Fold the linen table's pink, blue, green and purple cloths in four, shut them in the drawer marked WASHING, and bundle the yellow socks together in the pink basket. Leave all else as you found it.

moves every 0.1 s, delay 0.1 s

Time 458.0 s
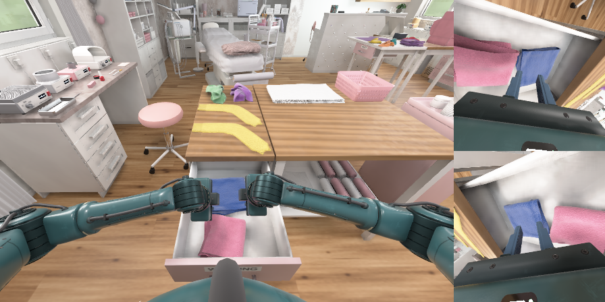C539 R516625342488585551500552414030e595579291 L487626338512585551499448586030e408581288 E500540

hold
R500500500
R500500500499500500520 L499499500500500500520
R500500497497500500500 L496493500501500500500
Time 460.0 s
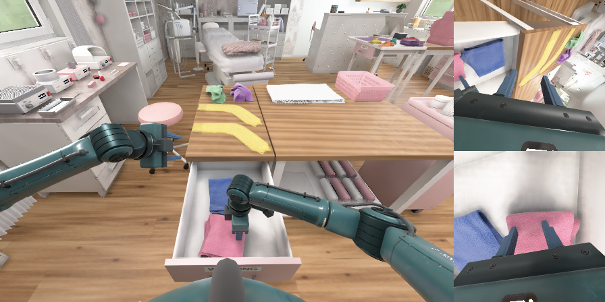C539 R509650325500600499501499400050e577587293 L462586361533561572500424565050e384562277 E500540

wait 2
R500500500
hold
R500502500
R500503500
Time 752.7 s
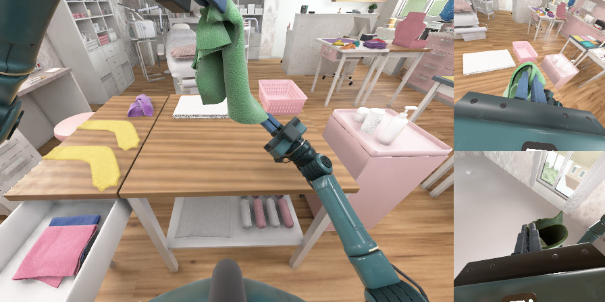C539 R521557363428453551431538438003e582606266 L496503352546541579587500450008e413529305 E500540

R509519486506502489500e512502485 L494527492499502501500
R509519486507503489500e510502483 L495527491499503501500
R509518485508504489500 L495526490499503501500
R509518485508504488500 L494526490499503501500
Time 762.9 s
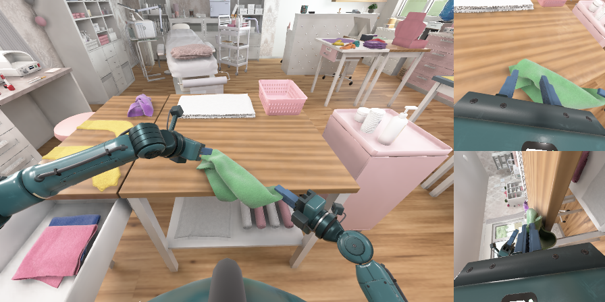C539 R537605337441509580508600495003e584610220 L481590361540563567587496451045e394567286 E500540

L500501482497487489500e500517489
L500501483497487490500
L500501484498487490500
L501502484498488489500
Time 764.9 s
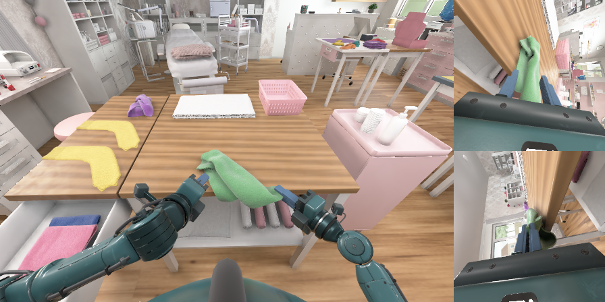C539 R537605337441509580508600495003e584610220 L483597332519544588555421528045e406601261 E500540

L506512490502491487500
L507513490502490486500
L507513491502490486500
L508514492501490487500
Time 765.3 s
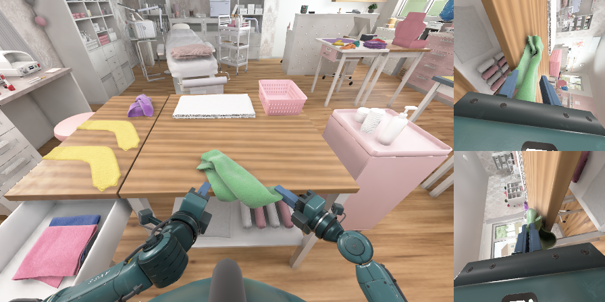C539 R537605337441509580508600495003e584610220 L486602327515538591533411531045e412607251 E500540

L508515492501491487500
L509515492502491486500
L509515492502491487500
L507512494501493490500
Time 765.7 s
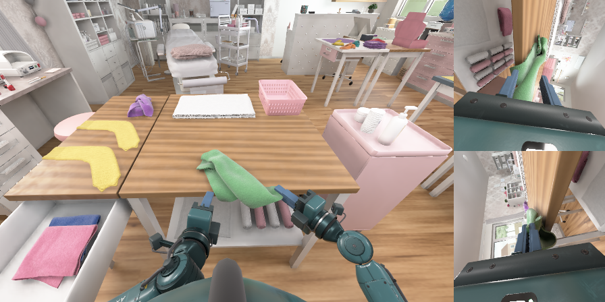C539 R537605337441509580508600495003e584610220 L490608324510533594510406532045e419611242 E500540

L504508497501495493500
hold
hold
L500500500500500500500
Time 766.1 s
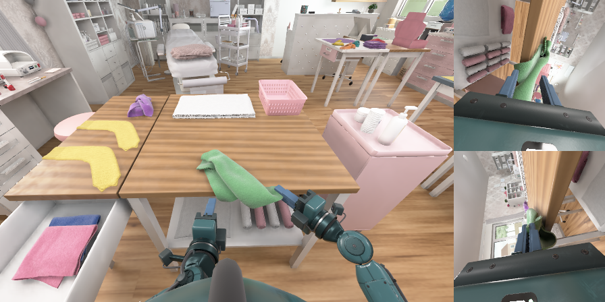C539 R537605337441509580508600495003e584610220 L491611323507531595500405531045e422612240 E500540

hold
Le498499506
L501500500e491495521
Le485490536
Le484486542
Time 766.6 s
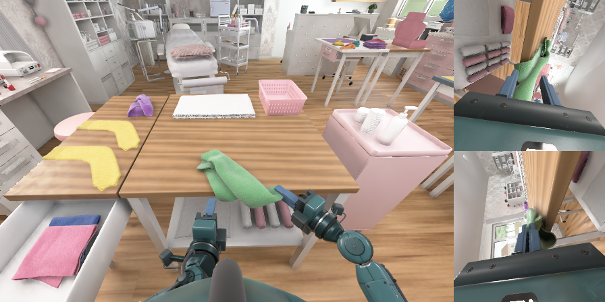C539 R537605337441509580508600495003e584610220 L492610323507530595500405531045e418610248 E500540

L500500500e487483543
Le490481542
L501500500e493479541
L501500500499500500500e496478540
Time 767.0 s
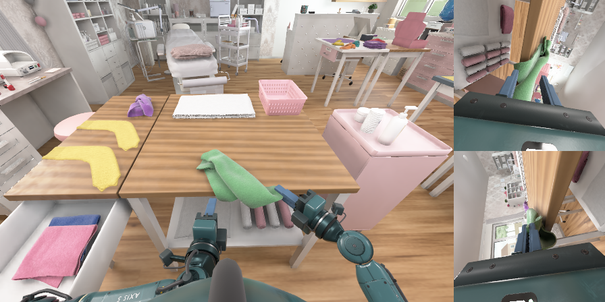C539 R537605337441509580508600495003e584610220 L492610323507530595500405530045e413602266 E500540

Le499477539
Le501476537
Le504474536
L501500500e507472535
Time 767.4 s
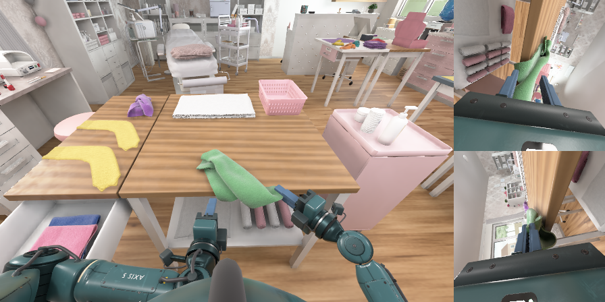C539 R537605337441509580508600495003e584610220 L491610323506531595500405531045e414592282 E500540

Le510471533
Le512471531
L501500499e515470530
Le518469528
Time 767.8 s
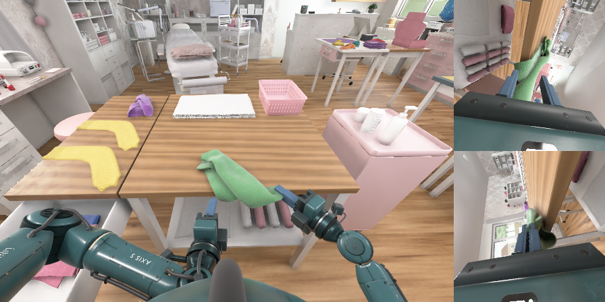C539 R537605337441509580508600495003e584610220 L491610323507530595500405530045e418579295 E500540

Le520468525
L500501500e522468523
Le525467521
Le523471516
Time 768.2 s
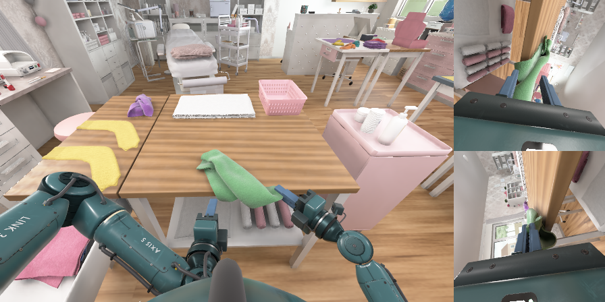C539 R537605337441509580508600495003e584610220 L491610323507530595500405530045e428565305 E500540

hold
L500500499
hold
hold
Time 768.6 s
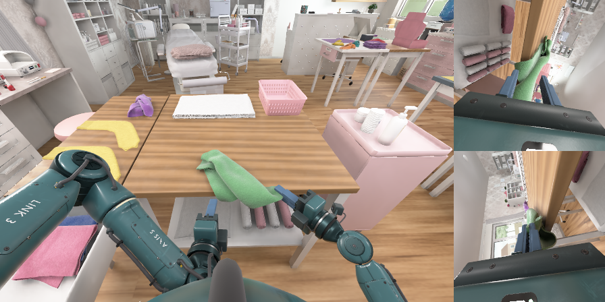C539 R537605337441509580508600495003e584610220 L491611323507530595500405531045e431562307 E500540

hold
Re514496502
R501500500e534488507
Re544481512
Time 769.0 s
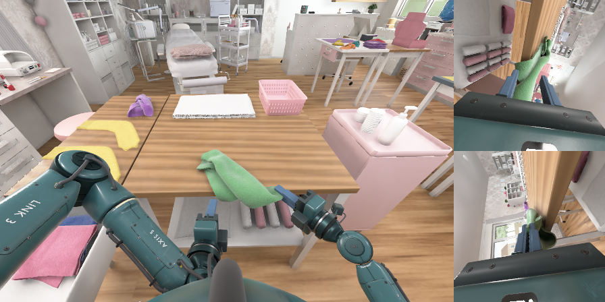C539 R538605337441509580508600495003e591608221 L491610323507531595500405531045e431562307 E500540

R501500500e543478514
Re536479515
Re528483513
Re520486511
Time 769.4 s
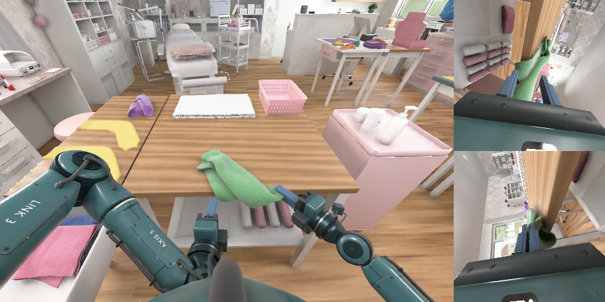C539 R538605337441509580508600495003e606599227 L491610323507531595500405531045e431562307 E500540

Re514489508
R501500500e510492506
Re508494505
Re506495504
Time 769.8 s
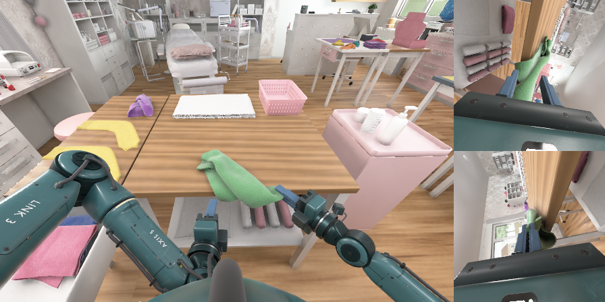C539 R538605337441509580508600495003e611595230 L491610323507531595500405531045e431562307 E500540

R500500500500501499500e504496503
Re504497503
hold
hold
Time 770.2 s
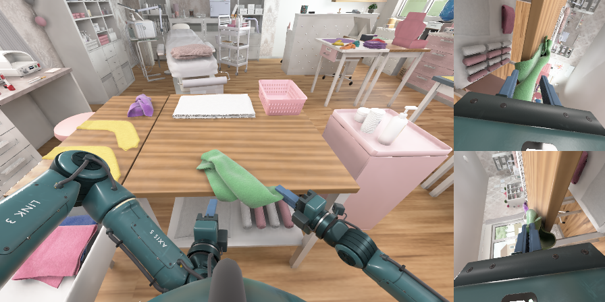C539 R538605337441509580509600495003e613594231 L491610323507531595500405531045e431562307 E500540

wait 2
L500500501
R500500502 L500500502
R500500503 L500500503 B498500500
R500500504 L500500504 B496500500
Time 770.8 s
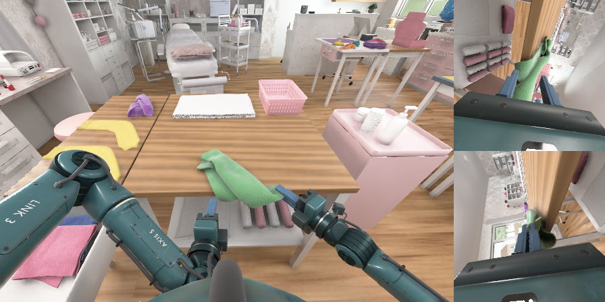C539 R538605338441509580508600495003e613594232 L491610323507531595500405531045e430562307 E500540

R500500505 L500500505 B494500500
R500500507 L500500507 B493500500
R500501509 L500500509 B491500500
R501501510500500500500 L500500510 B490500500
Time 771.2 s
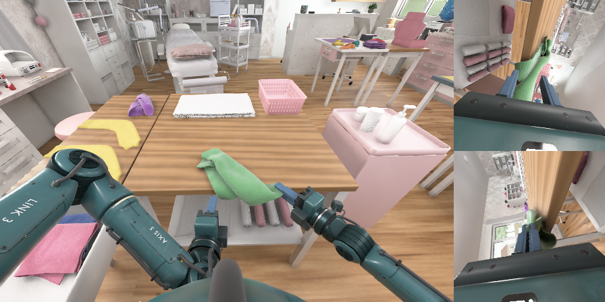C539 R537605340441509580508600495003e613594234 L491610326506531595500405531045e429561307 E500540

R501499511 L500500511 B489500500
R500500512 L500500512 B488500500
R500500513 L500500513 B486500500
R500500514 L500500514 B485500500
